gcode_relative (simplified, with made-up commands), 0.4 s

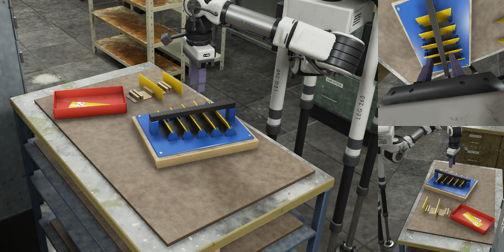R 620 -145 178, 0 0 -100, -50 -86 0, 40. Base. Camera 1550 567 750, -67 -53 -52, -63 78 2

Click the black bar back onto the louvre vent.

G91 G1 X0.5 Y-0.3 Z7.5
